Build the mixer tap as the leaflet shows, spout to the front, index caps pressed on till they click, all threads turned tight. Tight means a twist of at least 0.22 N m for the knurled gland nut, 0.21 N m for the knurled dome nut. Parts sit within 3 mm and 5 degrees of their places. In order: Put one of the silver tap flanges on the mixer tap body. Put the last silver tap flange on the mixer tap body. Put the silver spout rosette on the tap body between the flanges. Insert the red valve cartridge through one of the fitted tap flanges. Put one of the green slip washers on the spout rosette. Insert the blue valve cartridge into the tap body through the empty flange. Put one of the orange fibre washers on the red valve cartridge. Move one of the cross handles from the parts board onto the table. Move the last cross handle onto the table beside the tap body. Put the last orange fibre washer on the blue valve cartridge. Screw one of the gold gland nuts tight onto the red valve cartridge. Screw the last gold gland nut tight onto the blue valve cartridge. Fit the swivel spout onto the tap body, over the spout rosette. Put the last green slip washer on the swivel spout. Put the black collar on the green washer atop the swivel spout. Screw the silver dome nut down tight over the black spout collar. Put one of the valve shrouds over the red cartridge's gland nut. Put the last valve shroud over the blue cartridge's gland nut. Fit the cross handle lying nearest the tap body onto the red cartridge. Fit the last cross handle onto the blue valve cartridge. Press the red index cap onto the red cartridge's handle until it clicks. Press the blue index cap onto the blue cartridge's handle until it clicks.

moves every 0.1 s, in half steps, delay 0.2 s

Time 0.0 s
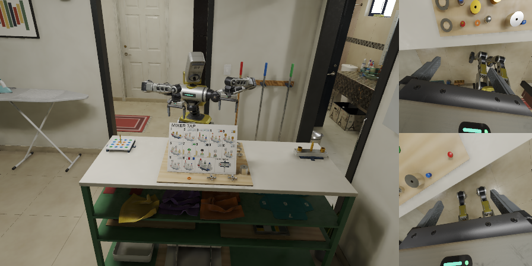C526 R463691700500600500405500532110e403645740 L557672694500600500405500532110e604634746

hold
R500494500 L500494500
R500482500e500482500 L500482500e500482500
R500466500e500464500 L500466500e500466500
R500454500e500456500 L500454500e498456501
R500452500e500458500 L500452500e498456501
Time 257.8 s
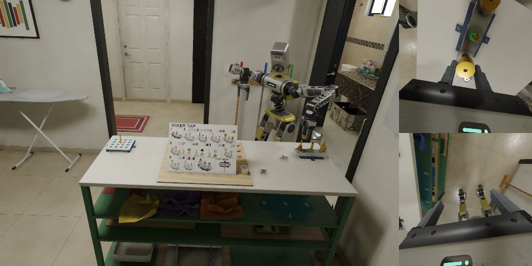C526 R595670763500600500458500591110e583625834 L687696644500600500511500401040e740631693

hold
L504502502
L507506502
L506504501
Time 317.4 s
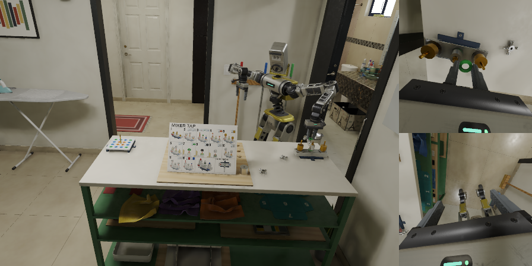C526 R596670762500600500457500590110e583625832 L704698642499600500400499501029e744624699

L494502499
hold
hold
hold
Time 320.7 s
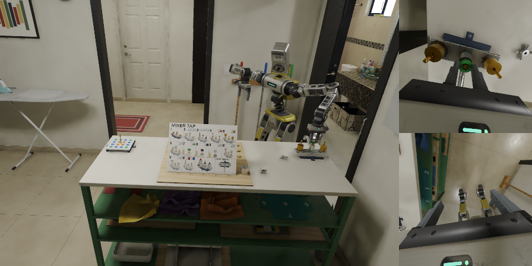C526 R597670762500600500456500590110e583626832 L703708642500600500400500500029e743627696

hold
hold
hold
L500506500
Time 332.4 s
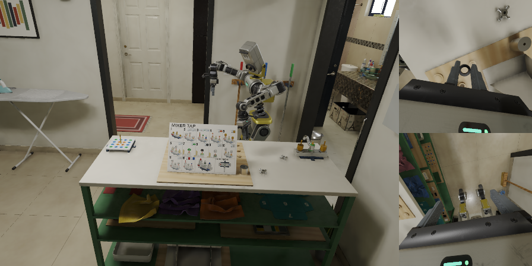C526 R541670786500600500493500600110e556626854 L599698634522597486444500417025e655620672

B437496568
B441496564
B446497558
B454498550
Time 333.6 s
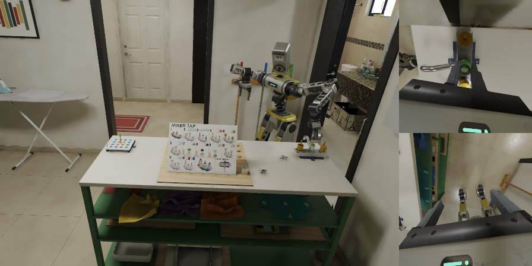C526 R598670763500600500458500591110e585626833 L706698642525597494478500403025e739620695

hold
hold
L496516498
L495532496
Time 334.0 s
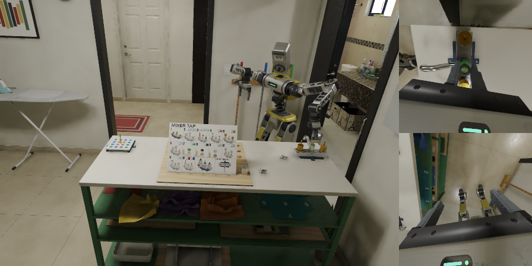C526 R598670763500600500458500591110e585626833 L706698642525597494478500403025e739620695

L496538498
L497532500
L500518500
hold
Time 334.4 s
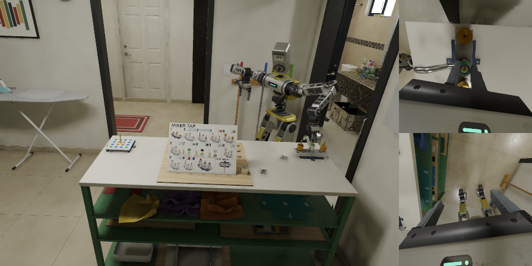C526 R598670763500600500458500591110e585626833 L705705642525597494478500403025e738624693

L500500500
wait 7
L497502500
hold
L500500500
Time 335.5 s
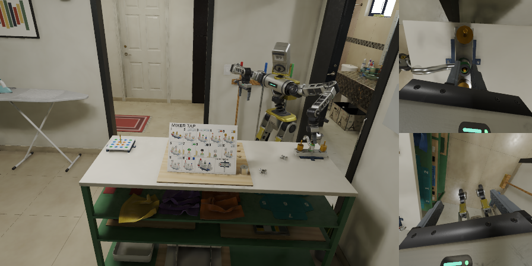C526 R598670763500600500458500591110e585626833 L705706642525597494478500403025e738624692

hold
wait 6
L500506500
L500510500498500501500
L500512500
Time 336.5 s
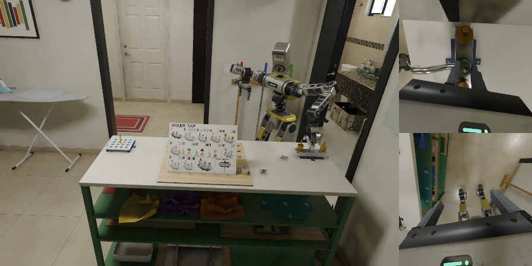C526 R598670763500600500458500591110e585626833 L705706642525597494478500403025e737624692

L500510500
hold
hold
hold
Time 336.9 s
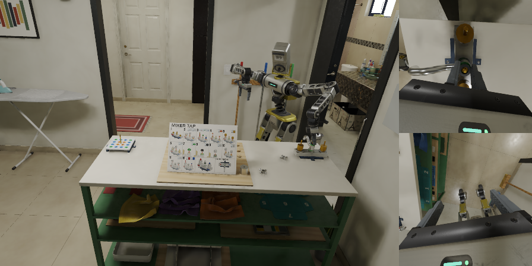C526 R598670763500600500458500591110e585626833 L705708642525597494478499403025e737625692

L502502499
hold
L500502500
hold
hold
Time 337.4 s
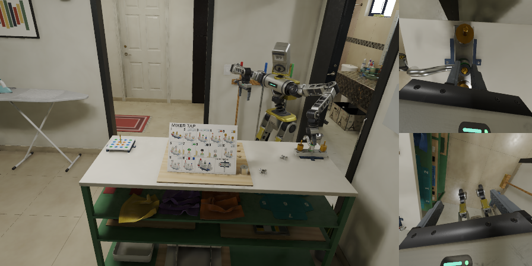C526 R598670763500600500458500591110e585626833 L705709642525597494478499403025e737625692

L500500500500500500510
L500500500500500500509
hold
hold
hold
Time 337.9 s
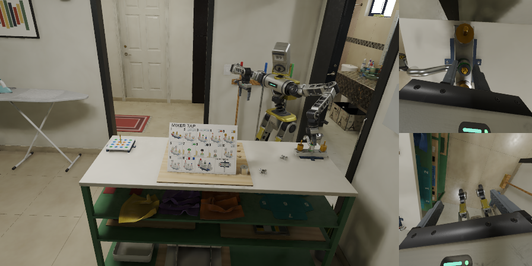C526 R598670763500600500458500591110e585626833 L705709642525597494478499403034e737625692

hold
L500484500500500500504
L496466501
L471460504502502506500
L440470507505504514500
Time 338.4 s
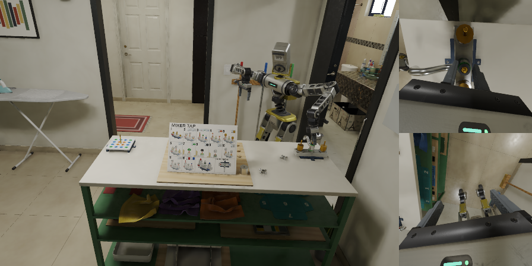C526 R598670763500600500458500591110e585626833 L705705642525597494478499403034e738623693

L414496508506504518500
L400518509507504522500
L405526510507506522500
L420524509504504519500
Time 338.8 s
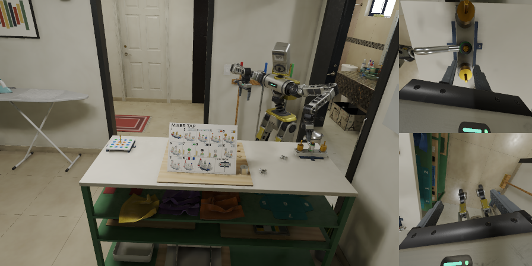C526 R598670763500600500458500591110e585626833 L685704644509600498474500403038e736630689

L439518508502502513500
L459512505502502509500
L478506501502502506500
hold
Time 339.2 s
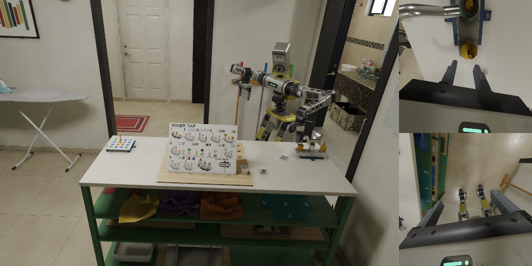C526 R598670763500600500458500591110e585626833 L673707645501600500472500404038e732639685

L500500500500500500500
hold
B501500499
B506500493
B515500480
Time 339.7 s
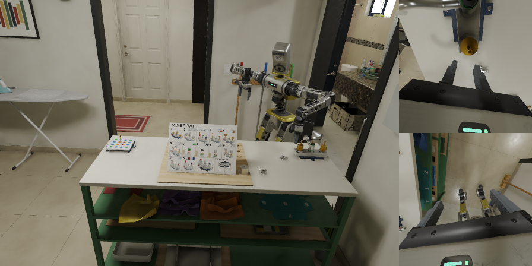C526 R598670763500600500458500591110e585626833 L673707645500600500472500404038e732640685

B526499466
L494500499 B536498453
R496502501 L493500500 B545498442
R497500502 B551497434
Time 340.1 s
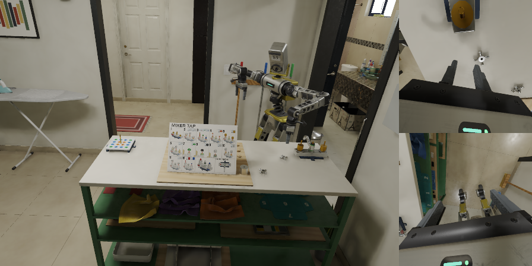C526 R582670769500600500469500595110e579626839 L642707643500600500461500408038e710640678

B554497430
B555496428
B555496428
B552496431
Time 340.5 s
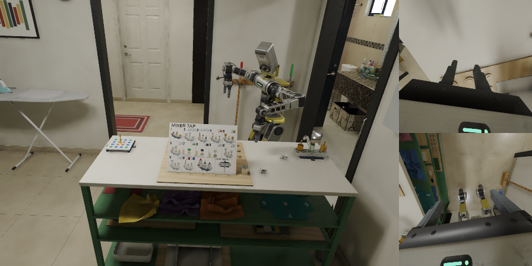C526 R553670785500600500490500599110e566626854 L585707649500600500442500418038e661641668

B547497437
R503500500 B540498447
B531499459
B521499472
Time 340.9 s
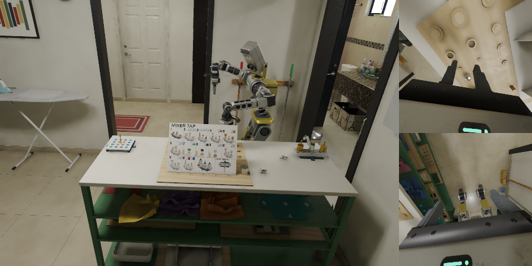C526 R532670804500600500508500600110e557626870 L539707664501600500428500430038e614641669

L504500499 B511500485
R503498498 L506498498
hold
hold
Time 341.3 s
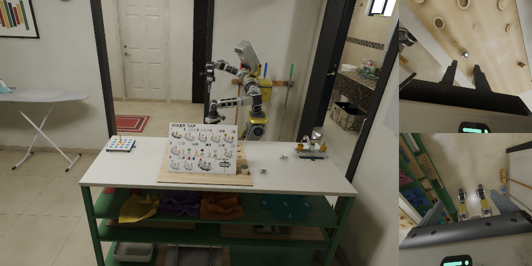C526 R529670808500600500512500599110e555626874 L531707668500600500426500433038e601640671

L500500500
hold
hold
L500502500
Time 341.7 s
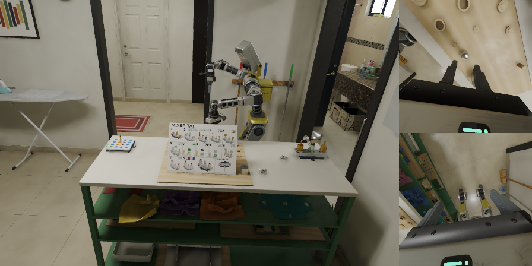C526 R529670808500600500512500599110e555626874 L531707668500600500426500433038e602640671

L498516501
L500534503
L498552504
L498564504
L500568503
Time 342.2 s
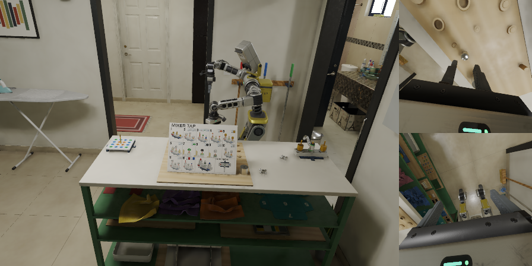C526 R529670808500600500512500599110e555626874 L531712668500600500426500433038e601642671

L500564503
L500550500
L500536500
L500518500
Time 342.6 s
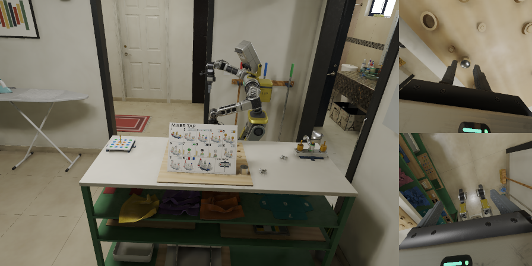C526 R529670808500600500512500599110e555626874 L531727669500600500426500433038e599648671

hold
hold
hold
hold
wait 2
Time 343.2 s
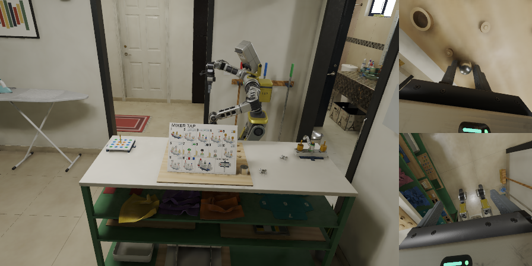C526 R529670808500600500512500599110e555626874 L531730669500600500426500433038e598650671

L503500500
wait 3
L500500500500500500477
hold
hold
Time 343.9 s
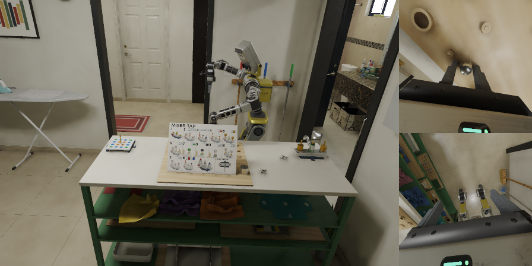C526 R529670808500600500512500599110e555626874 L531730669500600500426500433036e598649671

hold
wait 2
L500482500
L502462499
L513440491500492500500
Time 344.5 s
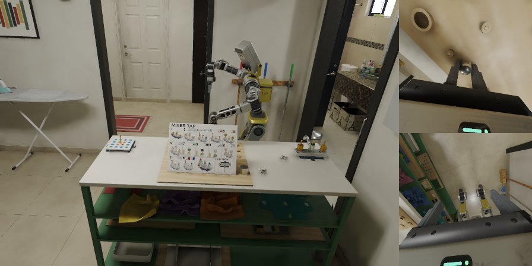C526 R529670807500600500512500599110e555626874 L531728669500600500426500433027e599648671

L530430480500484500500
L551430468500472500500
L567438456500460500500
L575442450500456500500
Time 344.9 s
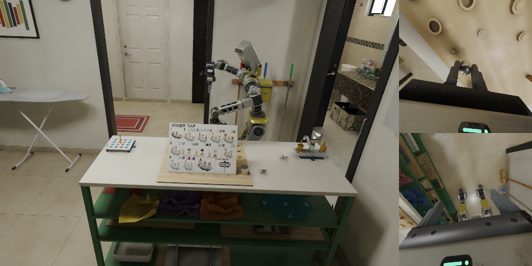C526 R529670808500600500512500599110e555626874 L535716666500600500432500427027e604634672

L575444450500456500500
L569450455502460499500
L559458462502466499500
L543470471499476498500
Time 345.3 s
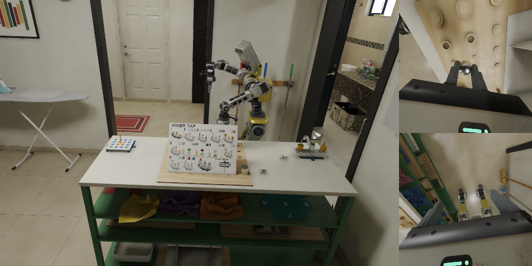C526 R529670808500600500512500599110e555626874 L551704655500600500459500409027e615618676

L530480480499484498500
L516490491500492500500
L505496496
L500498500500500500500
